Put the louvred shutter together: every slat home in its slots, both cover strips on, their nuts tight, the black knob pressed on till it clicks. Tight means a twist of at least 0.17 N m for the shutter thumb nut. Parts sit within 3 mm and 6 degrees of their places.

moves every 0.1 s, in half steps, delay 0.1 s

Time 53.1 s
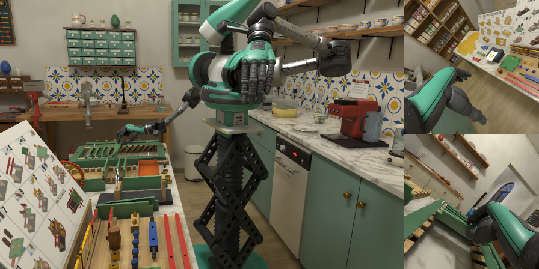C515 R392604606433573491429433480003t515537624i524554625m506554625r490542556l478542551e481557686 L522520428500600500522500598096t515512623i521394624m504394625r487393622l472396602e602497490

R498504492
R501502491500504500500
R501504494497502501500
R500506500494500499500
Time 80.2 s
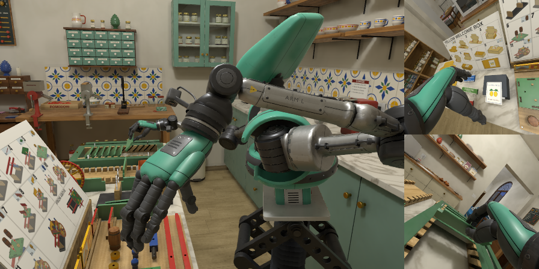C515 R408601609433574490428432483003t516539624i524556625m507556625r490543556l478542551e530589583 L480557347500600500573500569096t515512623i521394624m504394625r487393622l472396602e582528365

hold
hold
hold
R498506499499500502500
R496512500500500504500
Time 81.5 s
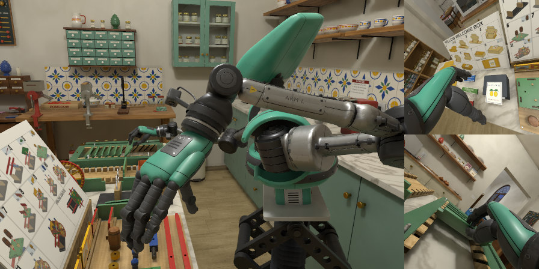C515 R407607608431572494430431481003t516539624i524556625m507556625r490543556l478542551e530592580 L480557347500600500573500569096t515512623i521394624m504394625r487393622l472396602e582528365

R501504494498502499500
R500504500494500499500
R499506502492500498500
R497506501491500499500
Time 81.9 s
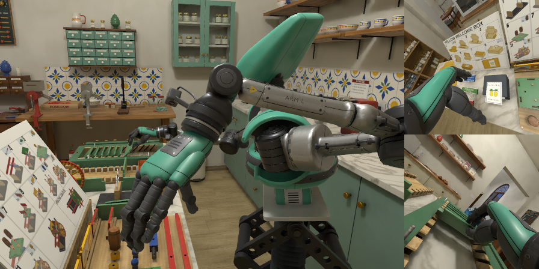C515 R407608608431572494430431483003t515539624i524556625m507556625r490543556l478542551e531593580 L480557347500600500573500569096t515512623i521394624m504394625r487393622l472396602e582528365

R495508501494498499500
R491510504496496500500
R486514503497496501500
R482518503496496502500
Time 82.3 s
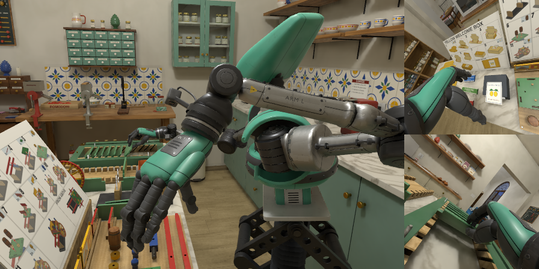C515 R406609608431572490430431485003t515539624i524556625m507556625r490543556l478542551e528592579 L480557347500600500573500569096t515512623i521394624m504394625r487393622l472396602e582528365

R478522501498498503500
R479522499
R484520500501502503500
R488514500
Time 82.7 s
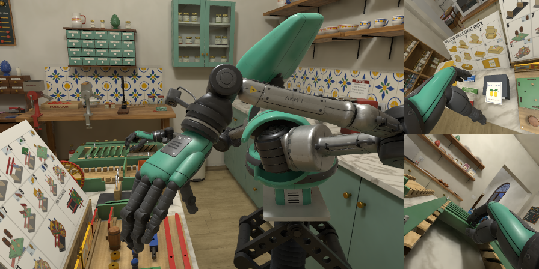C515 R402614607430570486431429485003t516539624i524556625m507556625r490543556l478542551e521588576 L480557347500600500573500569096t515512623i521394624m504394625r487393622l472396602e582528365

R494508499
R497502501500500500500
hold
hold
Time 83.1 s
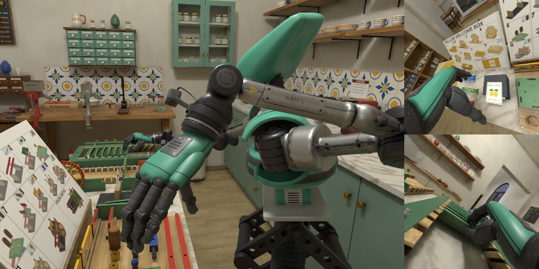C515 R400615607429570487432428485003t516539624i524556625m507556625r490543556l478542551e518586574 L480557347500600500573500569096t515512623i521394624m504394625r487393622l472396602e582528365

R502500501500500500500t501508497i499496498m499495498
Rt500503499i500499499m500498499
Rt500499500i500501500m500501500
R505496503t500499500i500501500m500502500
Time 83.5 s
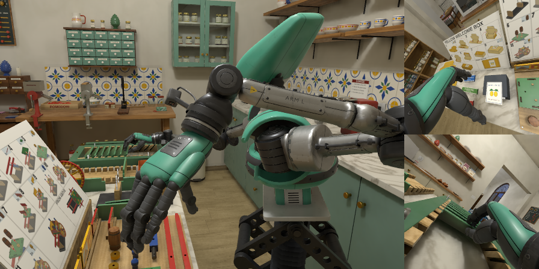C515 R401616607429570487432428485003t516538624i524556625m507556625r490543556l478542551e518587574 L480557347500600500573500569096t515512623i521394624m504394625r487393622l472396602e582528365

R517482503t500498500i500502500m500502500
R528466501t500501500i499500500m500500499
R527450486501500494500t500497500i500503500m500503500e559524534
R520440468501500487500t500497500i500503500r500500503l500498503
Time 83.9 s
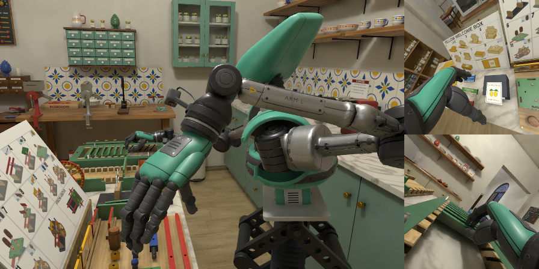C515 R403612608430570487432428485007t516536624i524558625m507558625r490543556l478542551e523590576 L480557347500600500573500569096t515512623i521394624m504394625r487393622l472396602e582528365

R513444433503498476500t499496500r500499504l500499503
R511458406505498468500m500502500r500498507l501498506
R509476389507500462500l500500504
R510488387505500461500t500499500r500501504l500500503
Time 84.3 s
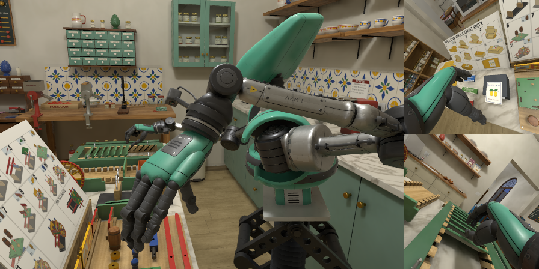C515 R407602597440580489422440483013t515533624i524561625m507561625r490541560l478540554e533589585 L480557347500600500573500569096t515512623i521394624m504394625r487393622l472396602e582528365

R509494389503500460500r500500502l500500502
R508496390506502459500r500500502
R508494390506502459500
R507496392508502460500l501500501
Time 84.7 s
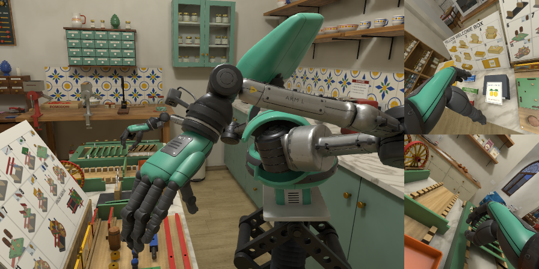C515 R409601575464593493409463482015t515532624i524561625m507562625r490541564l478540558e530584586 L480557347500600500573500569096t515512623i521394624m504394625r487393622l472396602e582528365

R507500392507500462500r500499501
R506504398507500462500l500499501
R506510417505500468500l500499501
R503512441504500479500
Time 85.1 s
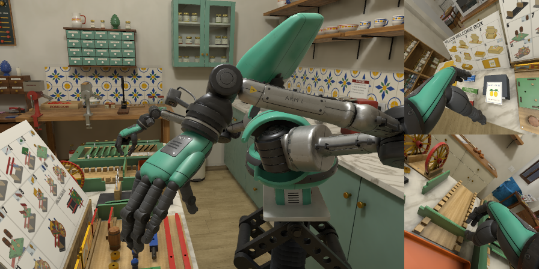C515 R412601553490599498402489481015t515532624i524561625m507562625r490540566l479540559e518580579 L480557347500600500573500569096t515512623i521394624m504394625r487393622l472396602e582528365

R503510469502500489500
R502502489500500496500
hold
hold
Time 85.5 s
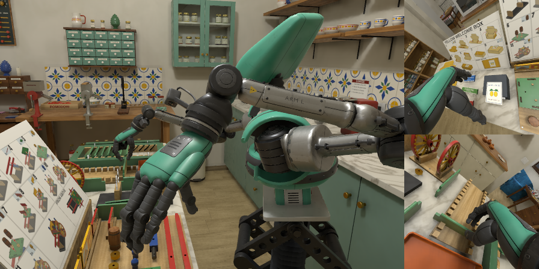C515 R413603545500600500402500482015t515532624i524561625m507562625r490540566l478539560e514579575 L480557347500600500573500569096t515512623i521394624m504394625r487393622l472396602e582528365

hold
R498514499
R497530501
R497536501
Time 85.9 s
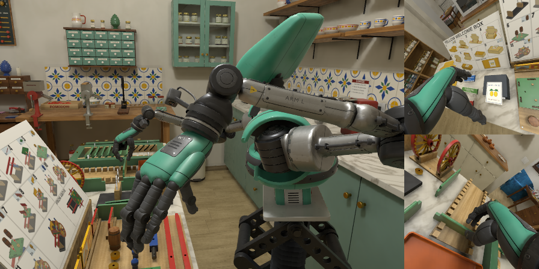C515 R413605545500600500402500481015t515532624i524561625m507562625r490540566l478539560e514579575 L480557347500600500573500569096t515512623i521394624m504394625r487393622l472396602e582528365

R498528499t500502500i500498500m499498500
R501516498t500504500i500496500m499495500
hold
R500500500t500504500i499496500m500495500
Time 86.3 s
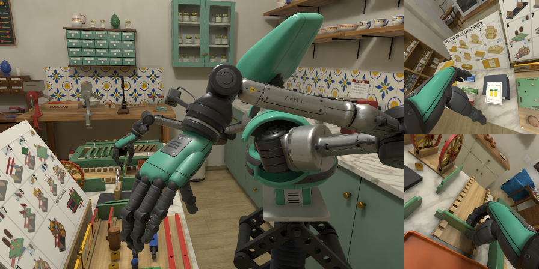C515 R412610545500600500402500481010t515534624i524559625m506559625r490540566l478539560e514581574 L480557347500600500573500569096t515512623i521394624m504394625r487393622l472396602e582528365

Rt500503500i499496500m500496500
Rt500503500i500496500m500495500
R500496500t500499500m500501500
R501474503t500505498i500499499m500499499
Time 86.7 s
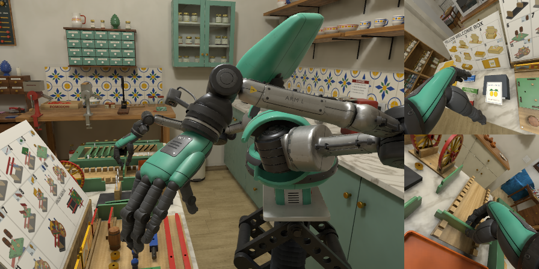C515 R412610545500600500402500481005t515536625i524555626m506555626r490540566l478539560e514581574 L480557347500600500573500569096t515512623i521394624m504394625r487393622l472396602e582528365

R502450508499500502500t501511497i499497499m500497498r500500497l501500498
R504432533498498511500t501515495i498496498m500494497
R507434561497498520500t501512496i498495498r500500497l501501497
R509452592496500530500i498493497m499493497r500500497l501500497e556498555
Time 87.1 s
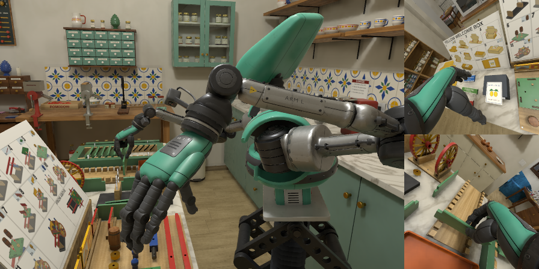C515 R412600549496600499402496481003t515538624i524556625m506556625r490540564l479539558e514579576 L480557347500600500573500569096t515512623i521394624m504394625r487393622l472396602e582528365

R510476607494500534500r500500497
R511494617494500536500r500500497l500500498
R509500616493500538500t501512496r500500497l500500498
R509502616493500538500
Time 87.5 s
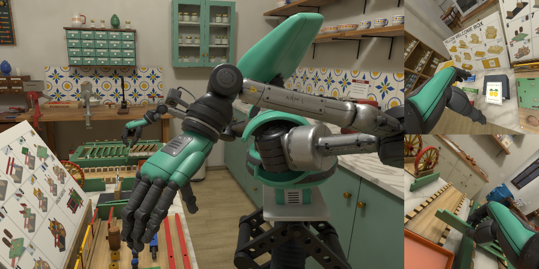C515 R414595570472596496406472481003t515538624i523555625m506555625r490540560l479539555e527580586 L480557347500600500573500569096t515512623i521394624m504394625r487393622l472396602e582528365

R509504616493498538500r500501497l500501498
R509506616493498538500
R509508616494500536500
R508514610495502535500r500501499l500501499
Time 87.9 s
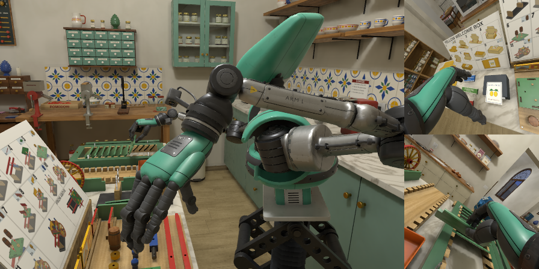C515 R415596593449585491417448482003t515538624i523555625m506555625r490540557l479540552e539584591 L480557347500600500573500569096t515512623i521394624m504394625r487393622l472396602e582528364

R506522595497500531500
R502536562498500522500
R500540531r499501499l500501499
R500530507501500503500
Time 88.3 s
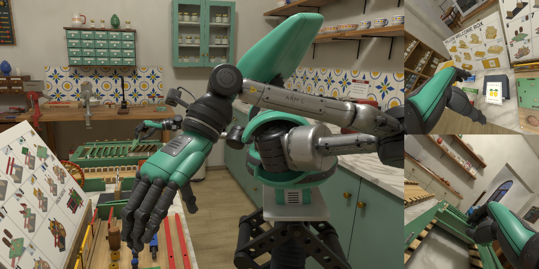C515 R415601610434574489427433484003t515538624i523555625m505555625r490541557l478541552e539590587 L480557347500600500573500569096t515512623i521394624m504394625r487393622l472396602e582528365

R500510500
hold
hold
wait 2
R500498500
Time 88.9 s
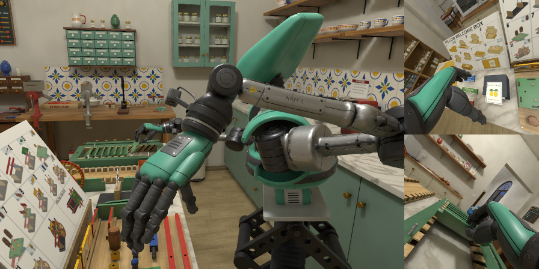C515 R415603610434574490428433484003t515538624i523555625m505555625r490542556l478542551e538591586 L480557347500600500573500569096t515512623i521394624m504394625r487393622l472396602e582528365

hold
hold
R500498500
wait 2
R499498502502498501500
R496498502505494503500
R497504501
R498510499503498502500
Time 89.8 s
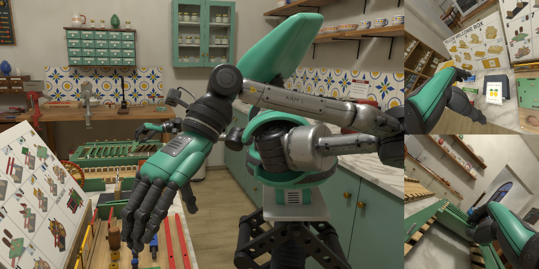C515 R415603610433574490428433481003t515538624i523555625m505555625r490542556l478542551e537591586 L480557347500600500573500569096t515512623i521394624m504394625r487393622l472396602e582528365

R501512498504500500500
R501510498506500501500
R500510496504502500500t500512496r500501500
R499508495503504502500
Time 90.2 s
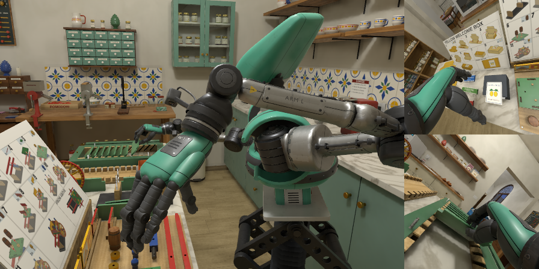C515 R415605610433573491429433478003t515538624i523555625m505555625r490542556l478542551e537592585 L480557347500600500573500569096t515512623i521394624m504394625r487393622l472396602e582528365

R499504490502504501500
R499502490
R500504493498502499500
R498504499494502499500
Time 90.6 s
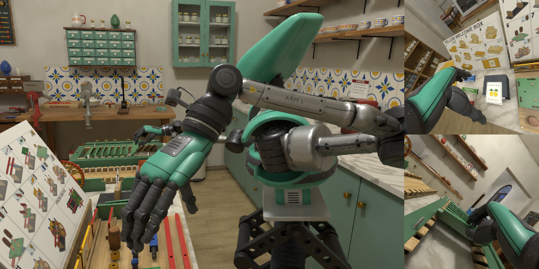C515 R414606609432573494429433479002t515538624i523555625m505555625r490543556l478542551e539593585 L480557347500600500573500569096t515512623i521394624m504394625r487393622l472396602e582528365

R499506502492500498500
R497506501492498498500
R495508501494498499500
R492510502496496500500
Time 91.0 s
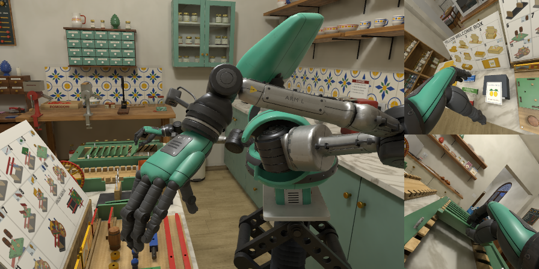C515 R414607609433574491428433482002t514538624i523555625m505555625r490543556l478542551e538593584 L480557347500600500573500569096t515512623i521394624m504394625r487393622l472396602e582528365

R486514503496496502500
R480518502496496502500
R479522499498498503500
R480522497
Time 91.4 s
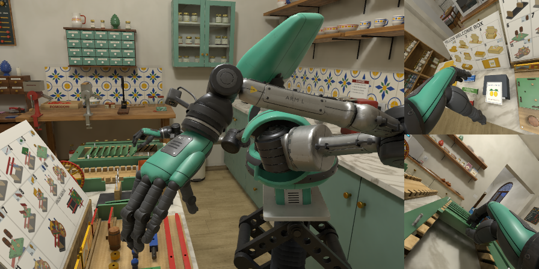C515 R411610609433573487429431483002t515538624i523555625m505555625r490543556l478542551e532592582 L480557347500600500573500569096t515512623i521394624m504394625r487393622l472396602e582528365

R480522497501502503500
R484516500
R493508500499500502500
R497502501
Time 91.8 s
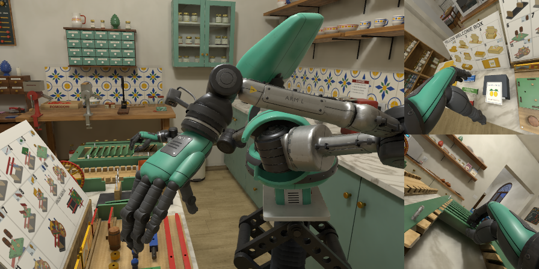C515 R408615609432572486430430483002t515537624i523555625m505554625r490543556l478542551e527592579 L480557347500600500573500569096t515512623i521394624m504394625r487393622l472396602e582528365

hold
hold
Rt500509497i500496499m500496498
R502498501t500503499i500499499m500499499
Rt500499500i500501500m500501500
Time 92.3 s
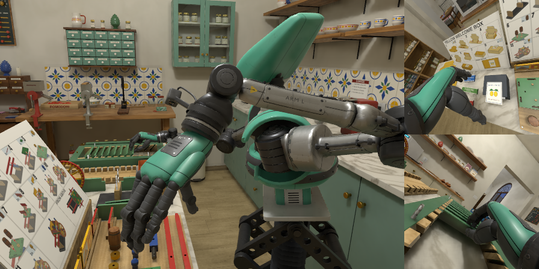C515 R408615609431571486431430483003t515537624i523555625m506554625r490543556l478542551e527591578 L480557347500600500573500569096t515512623i521394624m504394625r487393622l472396602e582528365

R503494502t500499500m500501500
R517482503t500498500i500502500m500502500
R529466502t500501500i499500500m500500499
R531452488504494498500t500498500i500503500m500503500e547502531
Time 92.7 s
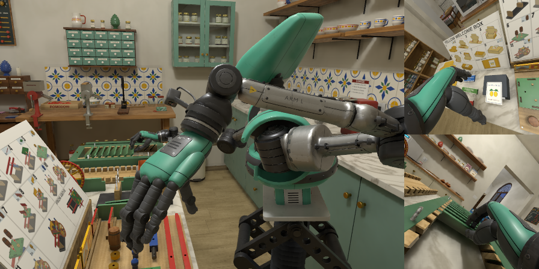C515 R409614609431571486431430483007t515535624i523556625m506556625r490543556l478542551e528592579 L480557347500600500573500569096t515512623i521394624m504394625r487393622l472396602e582528365

R526444469508486495500t500497500i500504500m500505500r500499502l500499502
R523452446511474493500r500499504
R521464431513468489500r501497505l501498506
R521480424516464489500m501501501r500499506l501499503
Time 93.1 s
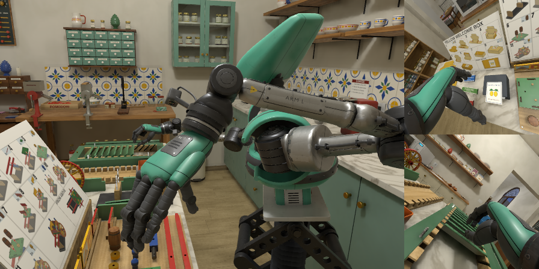C515 R415603602436575483431434471014t515532624i523561625m506561625r490541559l478541553e536591585 L480557347500600500573500569096t515512623i521394624m504394625r487393622l472396602e582528365

R520488421517464487500i501501500l501498504
R521496419517464487500r500501503l501499503
R520498421517464487500r500500502
R520498421516464489500r500500502l500500502
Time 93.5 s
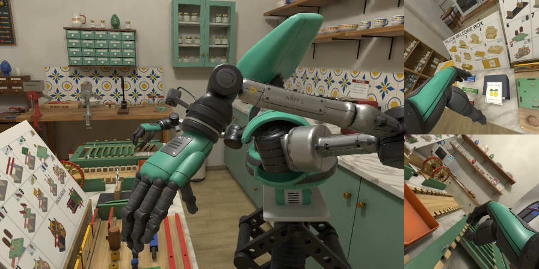C515 R419601588446581478435443450015t515532624i524561625m507562626r490541564l479539557e536589587 L480557347500600500573500569096t515512623i521394624m504394625r487393622l472396602e582528365

R520498421516464489500
R520498421516466489500e481484500
R520498421517466487500
R520498421517464487500
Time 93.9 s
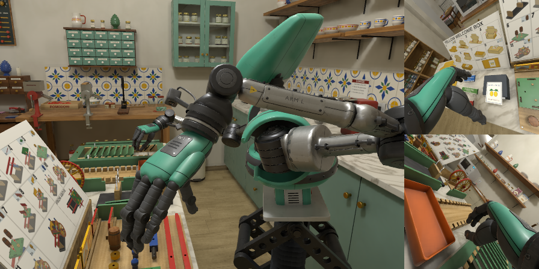C515 R424601570459588477447457427015t515532624i524562625m507562626r490540566l478539559e534587587 L480557347500600500573500569096t515512623i521394624m504394625r487393622l472396602e582528365

R520500421517464487500
R520500421516464489500
R521498419516466489500
R519498418517466487500
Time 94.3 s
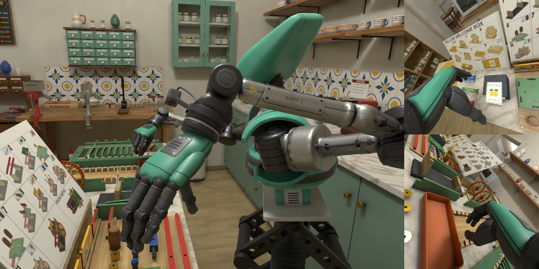C515 R428601554472594479464470412015t515532624i524562625m507561626r490541566l478539559e528584584 L480557347500600500573500569096t515512623i521394624m504394625r487393622l472396602e582528365

R519498418517466487500
R518500420517464487500
R520500421516464489500
R521498419516466489500
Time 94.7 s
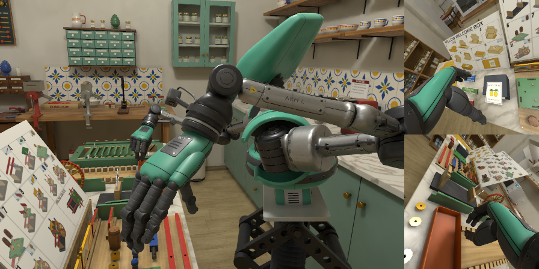C515 R433601538485598486485484403015t515532624i524562625m507561626r490541566l478539559e520582579 L480557347500600500573500569096t515512623i521394624m504394625r487393622l472396602e582528365

R521500419517466487500
R520504421517466487500e455478459
R518508424514468488500
R514514438511474490500
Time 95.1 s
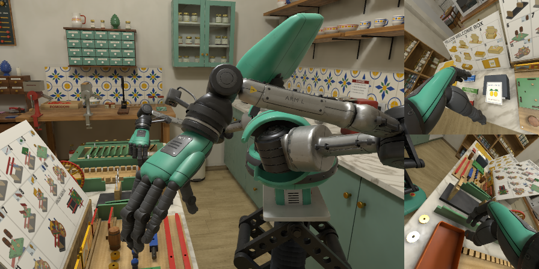C515 R437602522496600495507496400015t515532624i524562625m507561626r490541566l478539559e511579571 L480557347500600500573500569096t515512623i521394624m504394625r487393622l472396602e582528365

R511516455509480494500
R506512478
R502504492
hold
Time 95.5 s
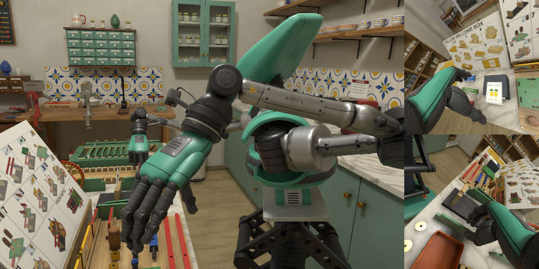C515 R439604515500600500519500402015t515532624i524562625m507561626r490541566l478539559e506577565 L480557347500600500573500569096t515512623i521394624m504394625r487393622l472396602e582528365

hold
hold
R499514497
R499528497
R499534497
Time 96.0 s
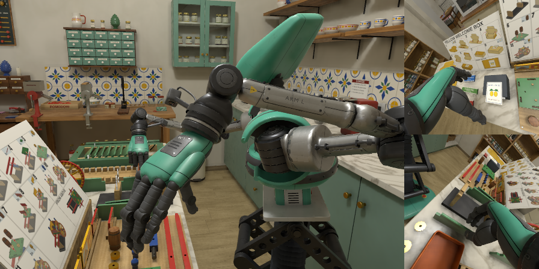C515 R439606514500600500518500402015t515532624i524562625m507561626r490541566l478539559e506578565 L480557347500600500573500569096t515512623i521394624m504394625r487393622l472396602e582528365

R500526500t500503500i500499500m500496499
R500516500t500505500i500497500m500494499
R500508500
R500502500t500504500i500496500m500496500
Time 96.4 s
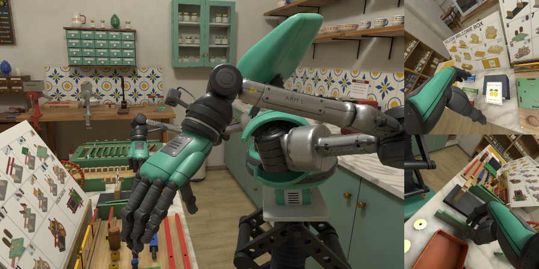C515 R439611514500600500519500402009t515535624i524560625m507557625r490541566l478539559e507580564 L480557347500600500573500569096t515512623i521394624m504394625r487393622l472396602e582528365

Rt500504500i500496500
Rt500499500m500501500
R500496500i500496501
R500474500t500502499i499500500m500499499
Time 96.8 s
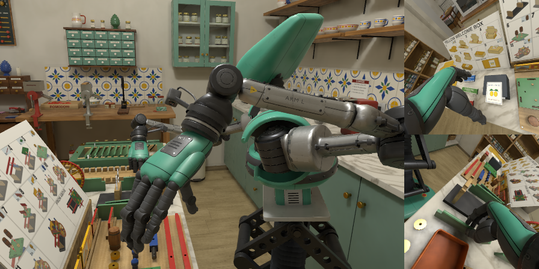C515 R439611514500600500519500402006t515536625i524556625m507557625r490541566l478539559e507580564 L480557347500600500573500569096t515512623i521394624m504394625r487393622l472396602e582528365

R501450503500502500500t501508498i499499499m499496499
R499428518496508502500t501513496i499497497m499494498r500500497l501500498
R496424537492516505500t501513496i499496498m499494498
R491438560489524507500t500497501i500500501m500500501r500500501l500500501
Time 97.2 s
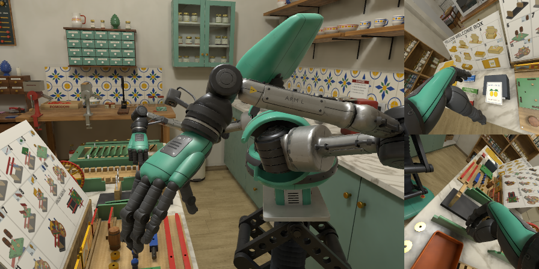C515 R438601516499600498515499401000t516543622i523554624m506553624r490541564l479539558e506577565 L480557347500600500573500569096t515512623i521394624m504394625r487393622l472396602e582528365

R490460574488530509500t499498502i500499501m501498501l500500502
R489482583485534509500i501498501m501498501
R489488583484534511500t500502501i500496500e549510554
R489494580486534512500t500504499i500498499m500498499r500500499
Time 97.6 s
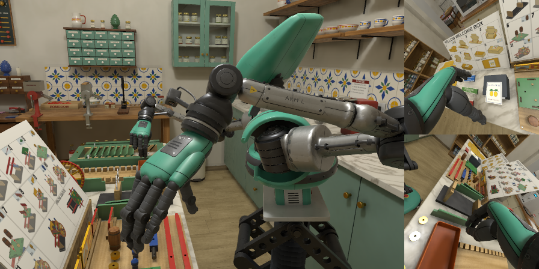C515 R436593531491599490494489401000t515541624i524553625m507552625r490541566l479539560e512577574 L480557347500600500573500569096t515512623i521394624m504394625r487393622l472396602e582528365

R490494578487534511500t501509496i499495498m499495497r500500497l500500498
R490496578485534509500t500504498i499498499m499497499l501500497
R489496580484534511500r500500497
R489498580486534512500r500500497l501500497
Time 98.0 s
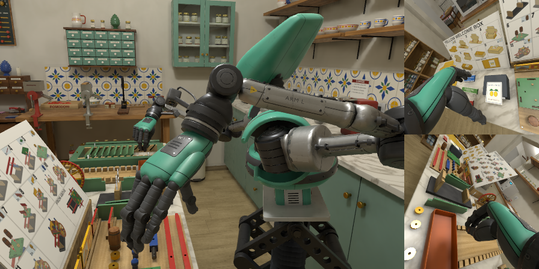C515 R434592544482597484475480405000t515543624i524552625m506551625r490541564l479539558e522579583 L480557347500600500573500569096t515512623i521394624m504394625r487393622l472396602e582528365

R490500578486534512500i500498500l500501498
R490500578487534511500r500501498
R490502578486534512500
R488500577486534512500
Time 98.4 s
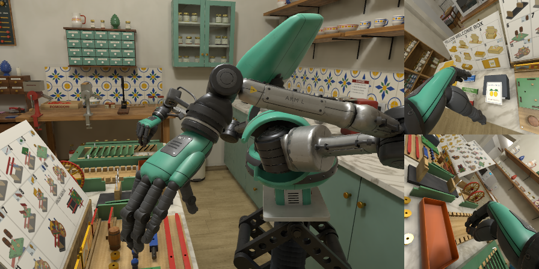C515 R431592562468593480454467418000t515542624i524551625m506550625r490541561l479540555e531582588 L480557347500600500573500569096t515512623i521394624m504394625r487393622l472396602e582528365

R488502577484534511500
R488500577485534509500e537504513
R490504578487534511500
R490502578486534512500
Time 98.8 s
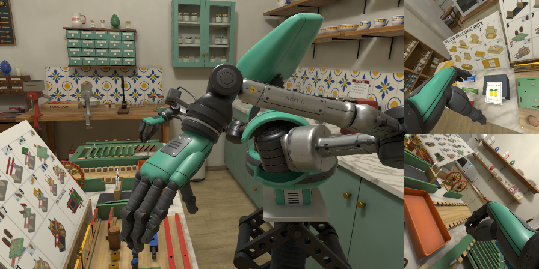C515 R428592578457588479439455435000t515542624i524551625m506550625r490541561l479540555e539584591 L480557347500600500573500569096t515512623i521394624m504394625r487393622l472396602e582528365

R489502575486534512500
R488500577486536512500
R488502577487536511500
R488504577484534511500
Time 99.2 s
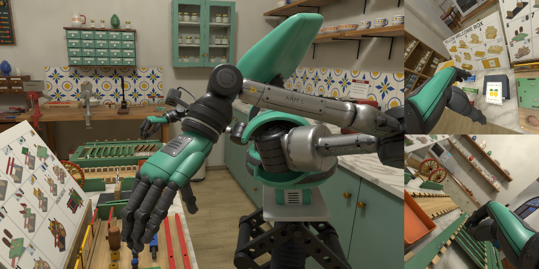C515 R426592594445582483430444456000t515542624i524551625m506550625r490541561l479540555e544586592 L480557347500600500573500569096t515512623i521394624m504394625r487393622l472396602e582528365

R487508574484534511500
R489524568487532511500
R490540559490528508500
R494550536494516506500
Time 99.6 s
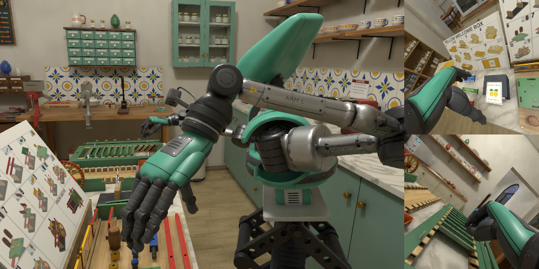C515 R423595608436576488427435479000t515542624i524551625m506550625r490541561l479540555e546589591 L480557347500600500573500569096t515512623i521394624m504394625r487393622l472396602e582528365

R497546517498508503500
R498530503e503508495
hold
hold
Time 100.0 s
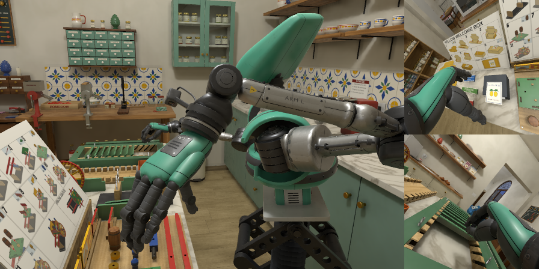C515 R422603612434574490427433484000t515542624i524551625m506550625r490541561l479540555e546593588 L480557347500600500573500569096t515512623i521394624m504394625r487393622l472396602e582528365

hold
hold
R504492482504492498500t500503499i499500499m500499499
R507484462508482495500t500497500i500504500m500504500r500500502l500500502
R510480441512472491500t500492501i501510501m500509500r500498503l500500503
